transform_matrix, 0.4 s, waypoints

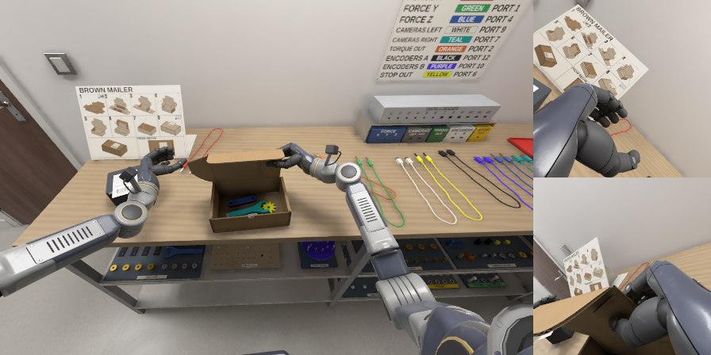R 624 -61 1053, 3 97 -25, 98 2 18, 3, tips 16 31 123, 21 48 125, 5 50 125, -12 55 120, -27 51 109. L 652 228 1065, 74 -66 -13, -67 -73 -13, 48, tips 15 -15 124, 21 -78 125, 4 -78 125, -12 -79 121, -27 -81 109. Base. Head -5 44. Camera 114 -6 1473, 71 -6 -70, -9 -100 0
right matrix: -0.181 0.983 0.027 0.624 0.246 0.019 0.969 -0.061 0.952 0.182 -0.245 1.053; gripper: 0.003; thumb: 0.016 0.031 0.123; index: 0.021 0.048 0.125; middle: 0.005 0.050 0.125; ring: -0.012 0.055 0.120; little: -0.027 0.051 0.109
left matrix: 0.011 -0.674 0.738 0.652 -0.181 -0.727 -0.662 0.228 0.983 -0.127 -0.130 1.065; gripper: 0.048; thumb: 0.015 -0.015 0.124; index: 0.021 -0.078 0.125; middle: 0.004 -0.078 0.125; ring: -0.012 -0.079 0.121; little: -0.027 -0.081 0.109
base: 0.000 0.000 0.000
head: -0.088 0.769

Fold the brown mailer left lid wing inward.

right matrix: -0.176 0.984 0.030 0.624 0.252 0.015 0.968 -0.060 0.952 0.178 -0.251 1.048; gripper: 0.000; thumb: 0.016 0.060 0.111; index: 0.018 0.027 0.113; middle: 0.005 0.038 0.118; little: -0.025 0.050 0.109
left matrix: 0.035 -0.579 0.815 0.625 -0.160 -0.808 -0.567 0.211 0.986 -0.111 -0.121 1.061; thumb: 0.015 -0.015 0.125
head: -0.090 0.769
